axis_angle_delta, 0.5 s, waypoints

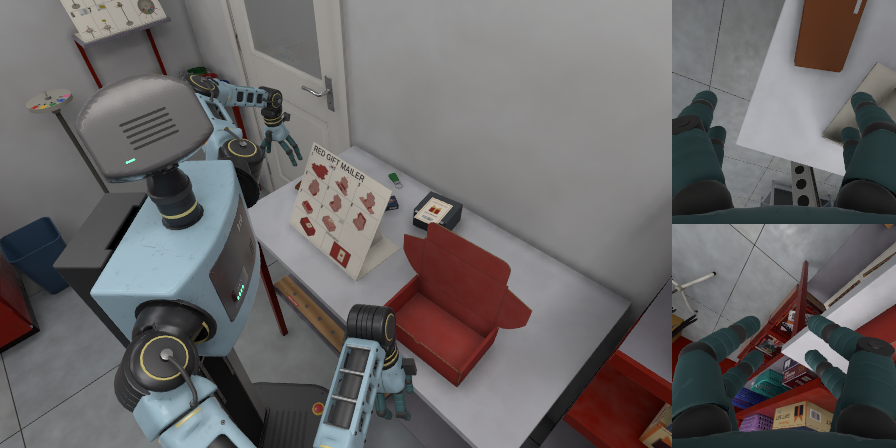R 410 -135 166, 22 -18 -96, 14 98 -15, 40, tips 18 -28 131, 19 28 131, -19 28 131, -19 -28 131. L 25 708 162, 0 -1 -100, 93 -37 1, 112, tips 19 66 131, 19 -66 131, -19 -66 131, -19 66 131. Base. Camera 382 -471 991, -11 71 -70, 99 8 -8

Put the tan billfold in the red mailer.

right position: 0.0 -0.1 0.0; rotation: 0.87 0.48 -0.09 0.1; gripper: 4.0; thumb: 0.0 0.0 0.0; index: 0.0 0.0 0.1; middle: 0.0 0.0 0.0; ring: 0.0 0.0 0.0
left position: 0.0 -0.1 0.1; rotation: 0.99 -0.08 -0.09 0.1; thumb: 0.0 0.0 0.0; index: 0.0 0.1 0.1; ring: 0.0 0.0 0.1
base: -1.0 3.8 -6.3
